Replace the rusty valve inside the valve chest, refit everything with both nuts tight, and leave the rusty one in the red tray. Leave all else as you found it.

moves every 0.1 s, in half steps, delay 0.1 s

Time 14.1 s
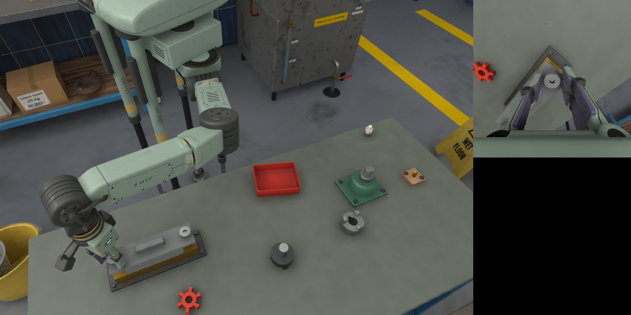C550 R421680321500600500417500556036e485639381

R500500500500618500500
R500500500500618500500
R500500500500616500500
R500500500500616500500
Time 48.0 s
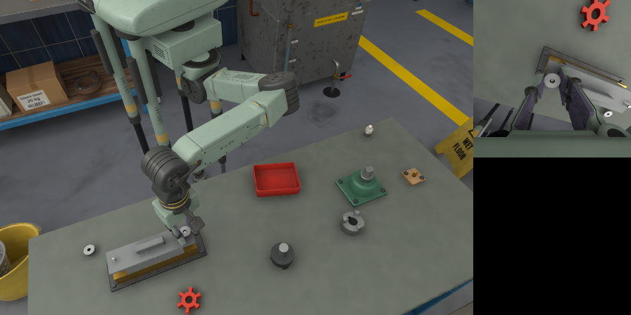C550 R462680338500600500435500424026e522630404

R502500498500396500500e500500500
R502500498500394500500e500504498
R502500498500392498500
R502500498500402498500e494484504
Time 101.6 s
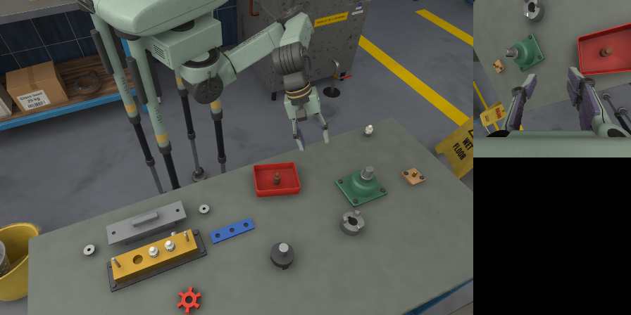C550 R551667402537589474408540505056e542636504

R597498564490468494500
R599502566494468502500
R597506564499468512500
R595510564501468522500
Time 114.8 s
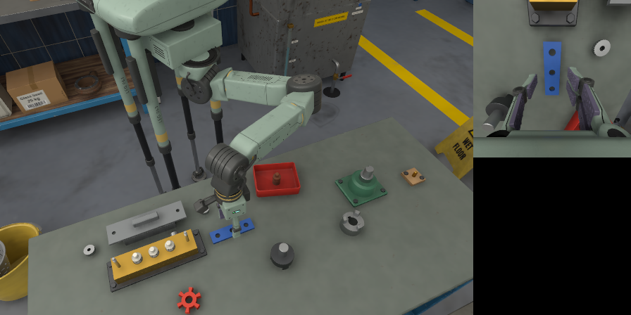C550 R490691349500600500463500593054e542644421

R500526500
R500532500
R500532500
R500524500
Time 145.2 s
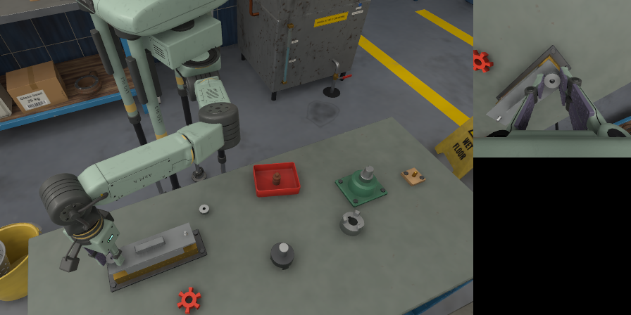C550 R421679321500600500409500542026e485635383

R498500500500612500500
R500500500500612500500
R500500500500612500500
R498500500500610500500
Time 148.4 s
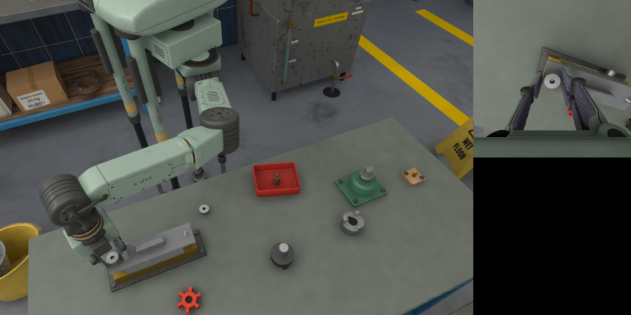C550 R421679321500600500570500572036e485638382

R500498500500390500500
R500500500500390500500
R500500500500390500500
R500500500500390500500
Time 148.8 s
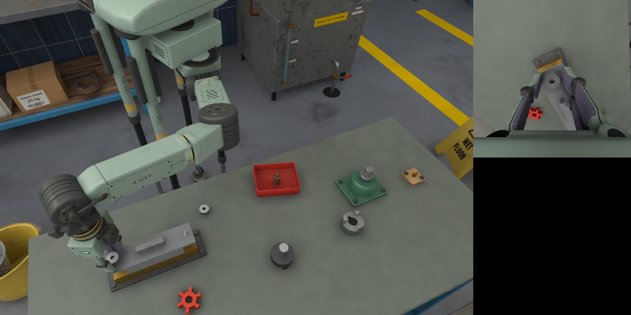C550 R421679321500600500494500600036e485636382

R500500500500392500500
R500500500500390500500
R500500500500390500500
R500498500498390500500
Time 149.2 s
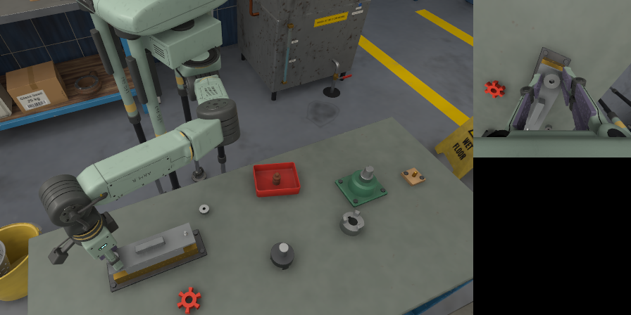C550 R421679321500600500423500563036e485633383

R500500500500390500500
R500500500500388500500
R500500500500390500500e498494502
R500500500500390500500e500502498
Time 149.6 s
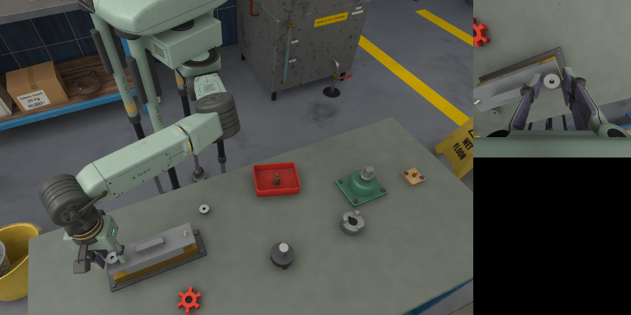C550 R421679321500600500401500486036e484629385

R500500500500392500500
R500500500500390500500e498494502
R500500500500390500500e500504498
R500500500500392500500
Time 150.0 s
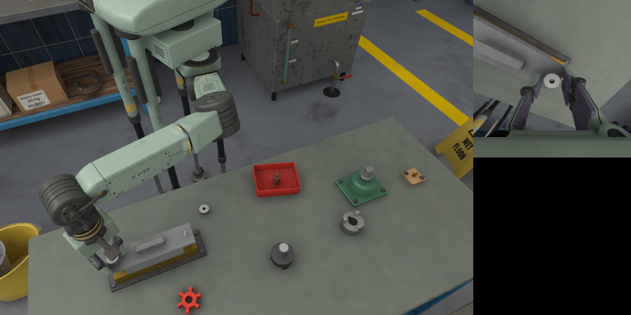C550 R421679321500600500444500417036e484629385

R500500500500390500500
R500500500500390500500
R500500500500398500486
R500500500500436500500
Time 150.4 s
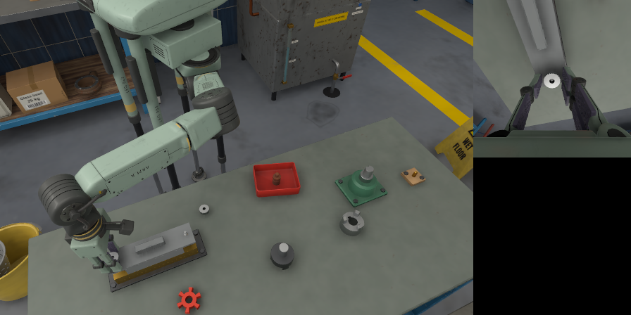C550 R421679321500600500521500402036e484627386

R500500500500476500500
hold
R500500500
hold
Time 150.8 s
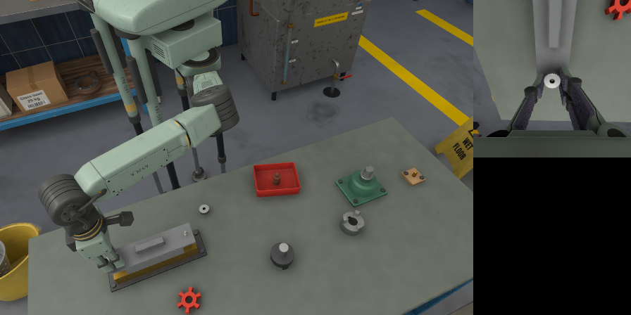C550 R421679321500600500540500408026e483625386

R500500500500508500495
R500500500500546500500
R500500500500588500500
R500500500500606500500
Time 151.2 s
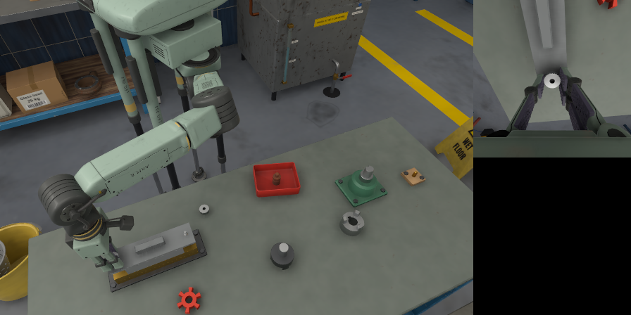C550 R421679321500600500517500401026e483626386

R500500500500610500500
R500500500500608500500
R500500500500608500500
R500500498500612500500
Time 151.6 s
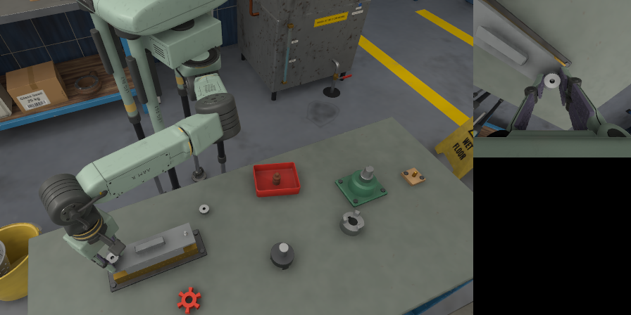C550 R421679321500600500440500420026e484630385

R500500498500612500500
R500500498500612500500
R500500498500608500500
R500500498500610500500
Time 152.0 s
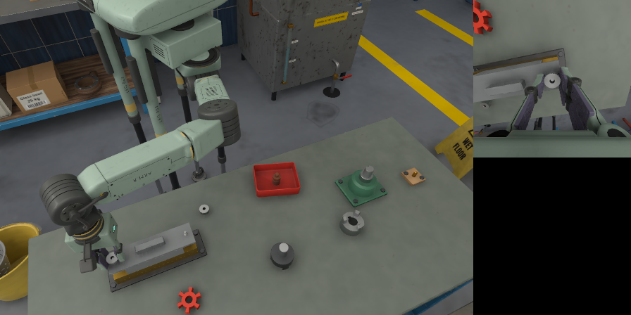C550 R421679321500600500400500491026e485633383

R500500498500610500500
R498500498500610500500
R498500500500612500500
R498500500500612500500
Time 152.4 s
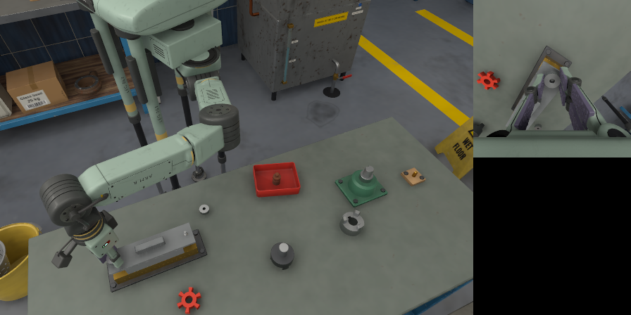C550 R421679321500600500425500566026e485636382

R498500500500612500500
R498500500500610500500
R498500500500612500500
R498500500500612500500
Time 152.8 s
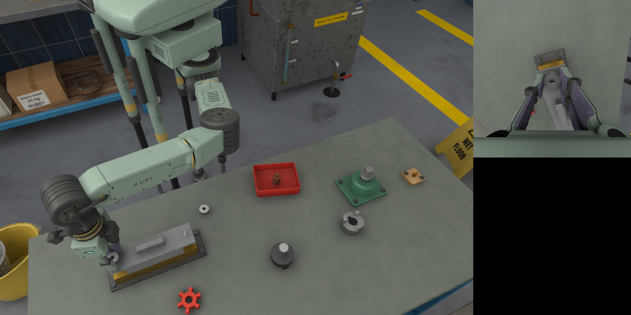C550 R421680321500600500499500600026e485638382

R498500500500610500500
R498500500500608500500
R498500500500610500500
R500500500500610500500
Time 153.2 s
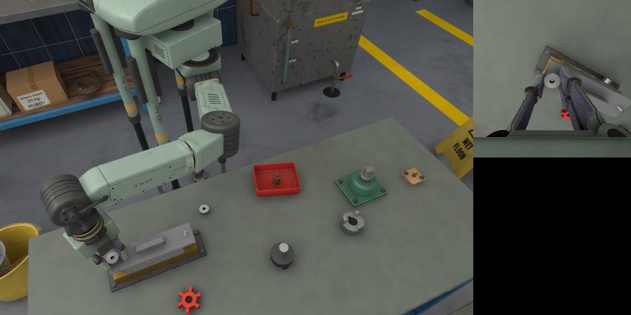C550 R421680321500600500573500568026e485640381

R500500500500610500500
R500500500500610500500e500492502
R500500500500610500500
R500500500500610500500
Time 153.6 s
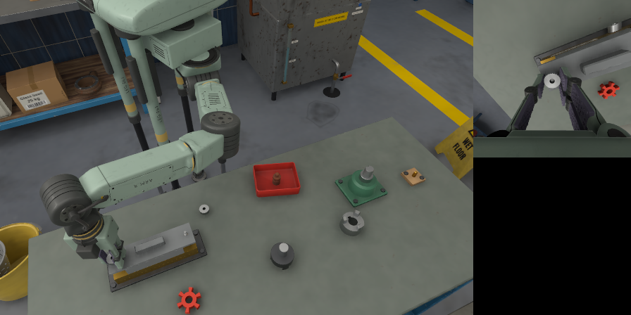C550 R421680321500600500600500492026e485641381

R500500500500602500500
R500500500500562500500
R500500500500524500500
hold
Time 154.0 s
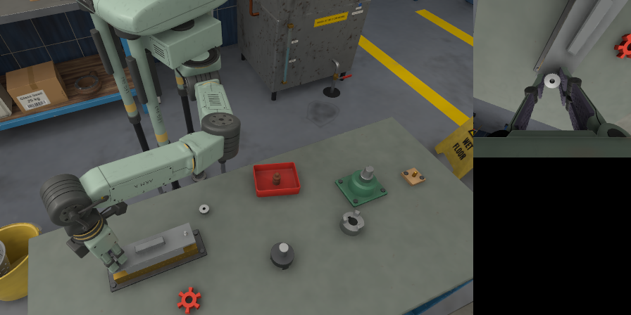C550 R421680321500600500578500438026e485642381

hold
R500500500500500500510
hold
hold
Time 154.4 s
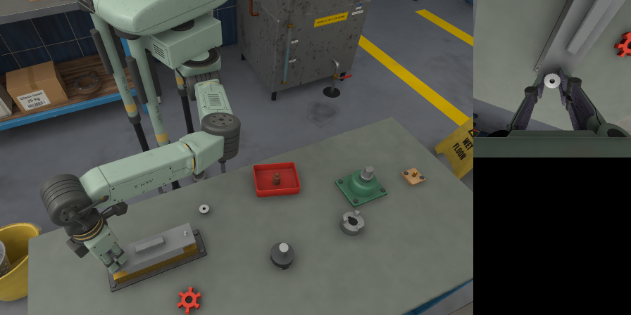C550 R421680321500600500578500437027e485642381

hold
R500500500500492500500
R500500500500454500500
R500500500500412500500
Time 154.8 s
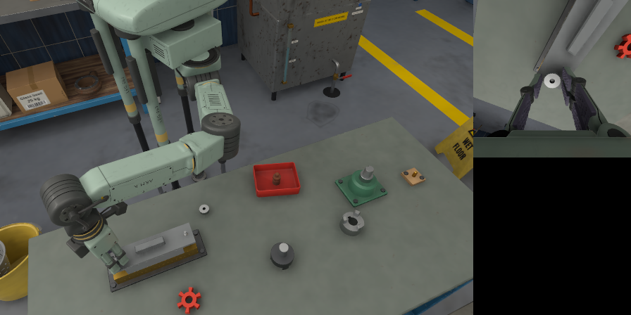C550 R421680321500600500582500442036e485642381

R500500500500392500500
R500500500500392500500
R500500500500392500500
R500500500500392500500
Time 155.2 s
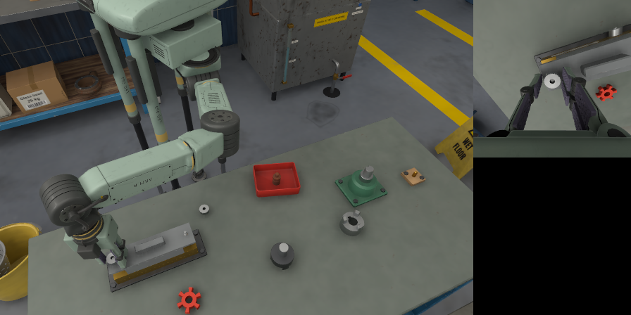C550 R421680321500600500598500518036e485640381

R500500500500392500500
R500500500500390500500
R500500500500390500500
R500498500500392500500
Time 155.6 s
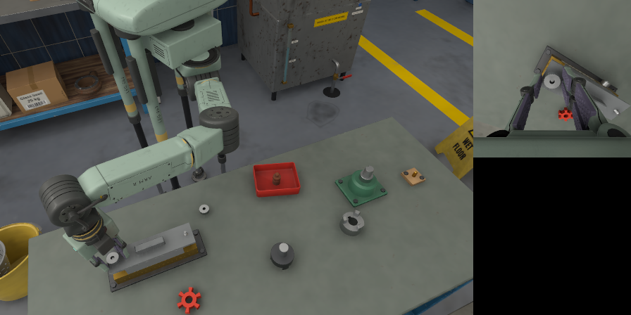C550 R421680321500600500554500584036e485638382

R500500500500390500500
R500500500498392500500
R500500500498390500500
R500498500500388500500
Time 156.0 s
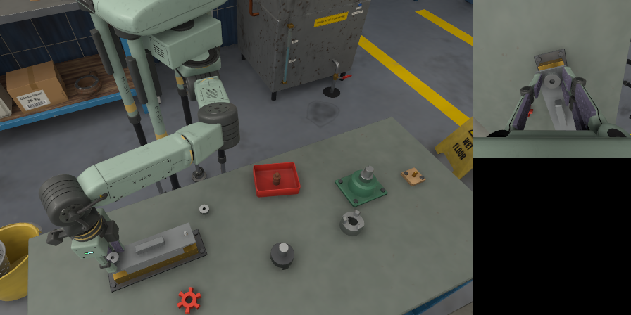C550 R421680321500600500475500597036e485635383

R500500500500388500500
R500500500500390500500
R500500500500390502500
R500500500500390500500
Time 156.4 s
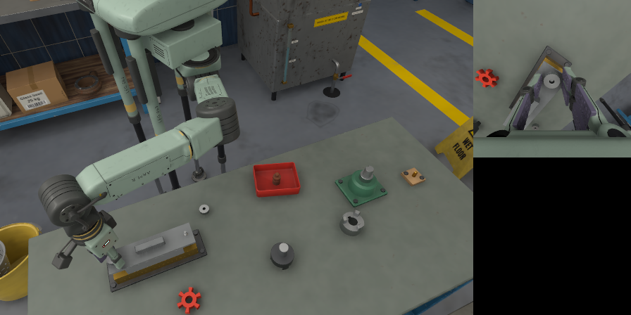C550 R421680321500600500412500547036e484632384

R500500500500390500500
R500500500500390500500e500492504
R502500500500392500500e502502500
R500500500500390500500
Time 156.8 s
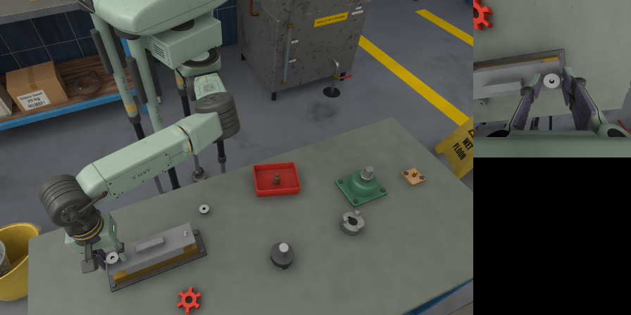C550 R421680321500600500406500466036e484629385

R500500500500390500500e500500500
R500500500500388500500e500502498
R500500500500390500500
R500500500500388500500
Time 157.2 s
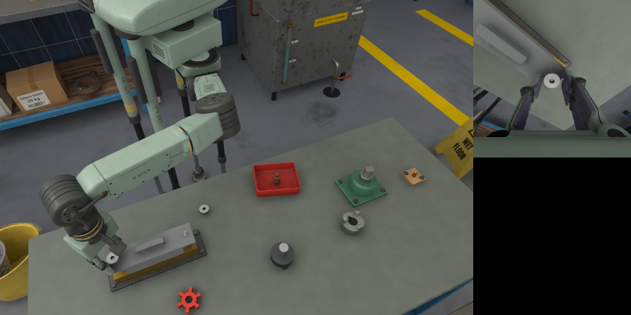C550 R421680321500600500461500408036e484629385

R498500500500390500500
R500500500500396500486
R500500500500436500500
R500498500500476500500
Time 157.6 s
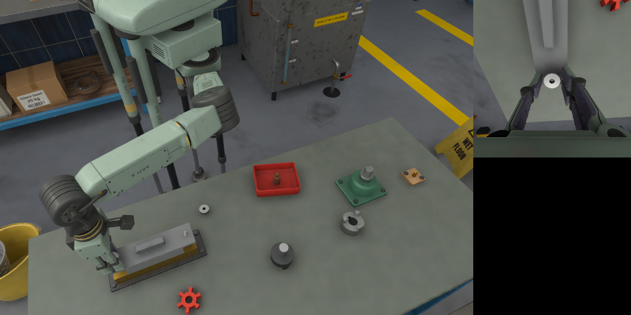C550 R421680321500600500536500407035e483626386

R500500500
hold
hold
R500500500500508500495
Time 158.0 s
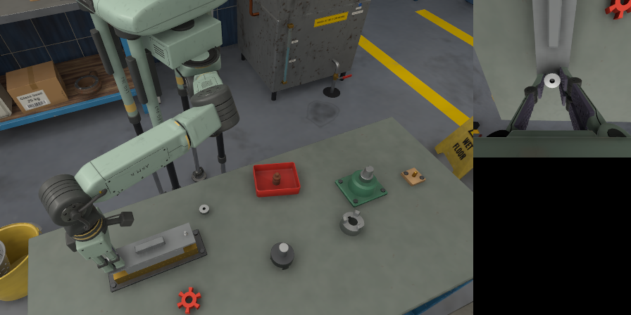C550 R421680321500600500539500408027e483625386

R500500500500546500500
R500500500500588500500
R500500500500606500500
R500500500500608500500
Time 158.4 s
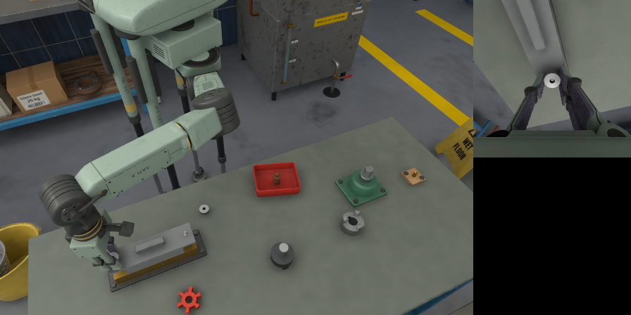C550 R421680321500600500497500400026e484627386

R500500500500610500500
R500500498500610500500
R500500498500612500500
R500500498500610500500
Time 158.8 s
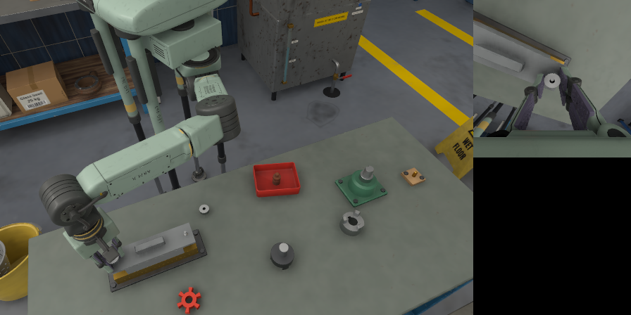C550 R421680321500600500424500435026e484631384

R500500498500608500500
R500500498500608500500
R500500498500612500500
R500500498500612500500
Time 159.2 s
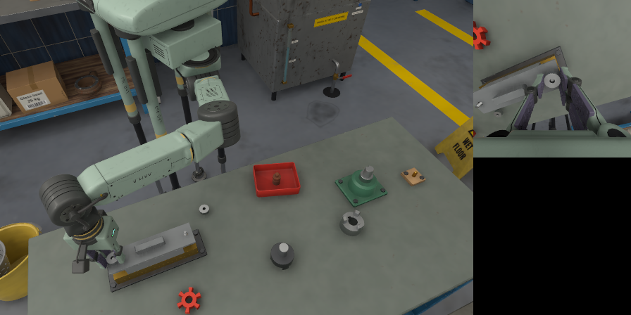C550 R421680321500600500401500511026e485634383

R498500498500612500500
R498500498500610502500
R498500500500608502500
R498500500500612502500
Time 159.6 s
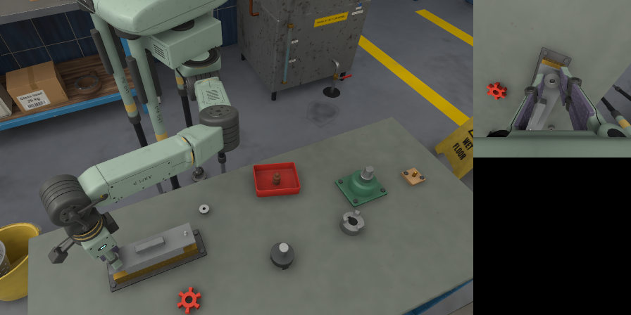C550 R421680321500600500441500580026e485637382

R498500500500612500500
R498500500500610500500
R498500500500608500500
R498500500500608500500
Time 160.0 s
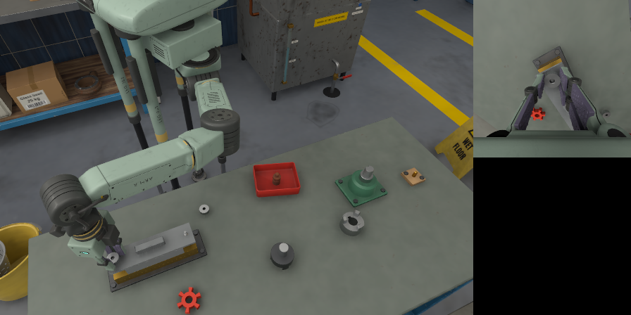C550 R421680321500600500520500598026e485639381

R498500500500610500500
R500500500502612500500
R500500500502608500500
R500500500500608500500
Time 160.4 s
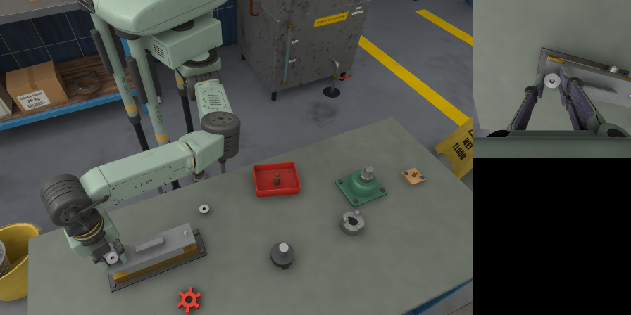C550 R421680321500600500586500551026e485641381

R500500500500610500500e500492502
R500500500500610500500
R500500500500610500500
R500500500500600500500
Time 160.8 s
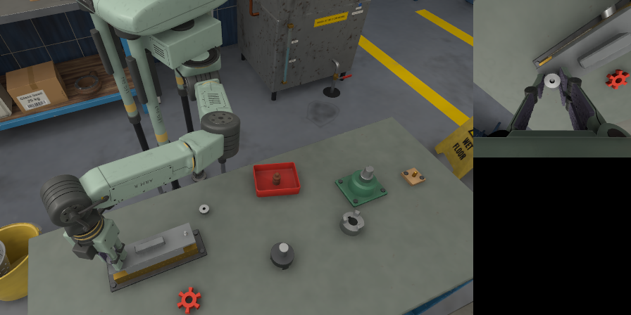C550 R421680321500600500596500472026e485641381

R500500500500564500500
hold
R500500500500504500500
hold
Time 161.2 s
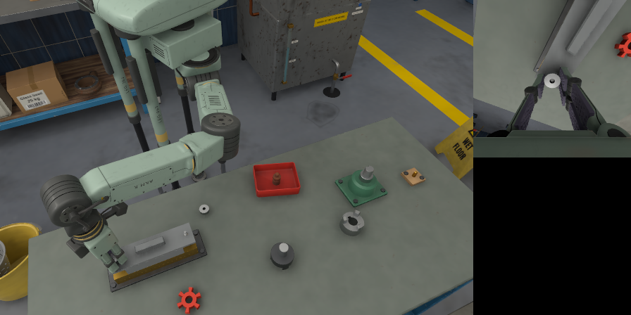C550 R421680321500600500578500437026e485642381

hold
R500500500500500500516
hold
hold
hold
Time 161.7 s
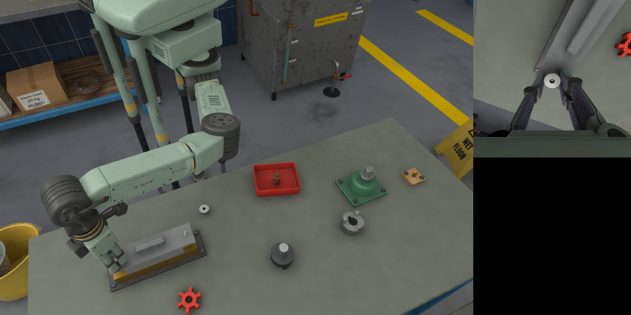C550 R421680321500600500578500437031e485642381

hold
hold
R500498500500496500500
R500484500500478500500
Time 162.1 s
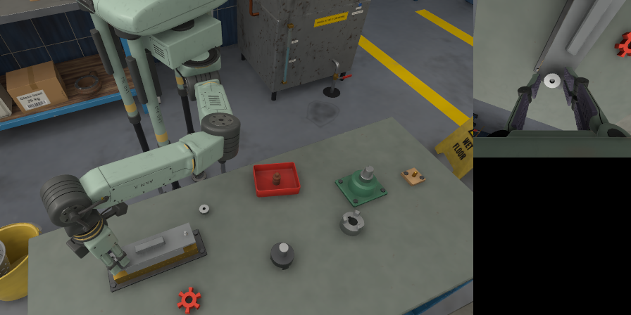C550 R421680321500600500578500437042e485642381

R504468504500454500504
R521466519500430500500
R542472534500412500500
R558484551500406500500
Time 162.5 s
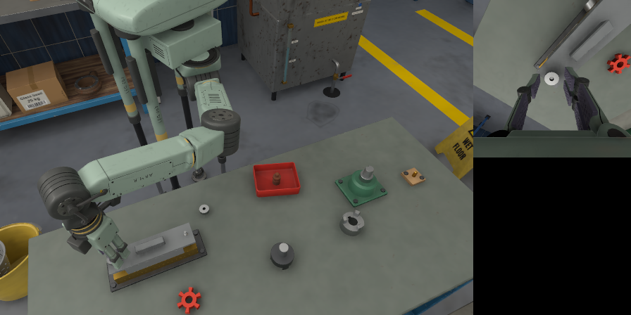C550 R423675323500600500594500466046e487638382

R569492561500402500500
R573498567500402500500
R575500567502402500500
R575500567502402502500
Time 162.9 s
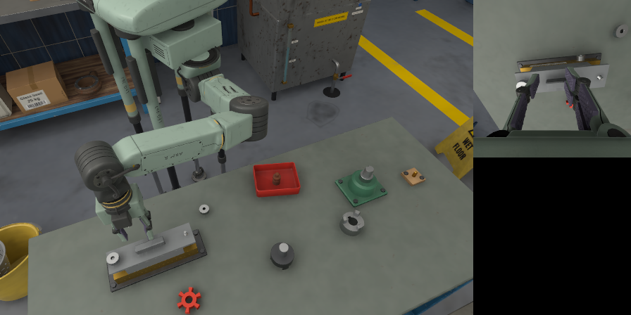C550 R437672335500600499593500536046e505635390

R573500567502404502500
R573500567502402500500
R575500567502400500500
R569506561502404500500e559486573
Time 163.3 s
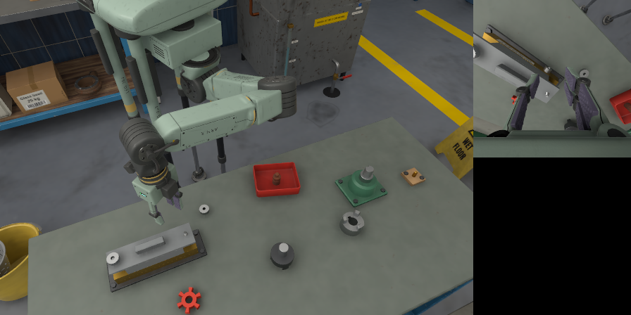C550 R453672350500600499544501590046e523629405

R562516555502404500500e555502564
R550532544502404502500e544508554
R540546534502404500500e538522538
R525556521502410500500e525520523
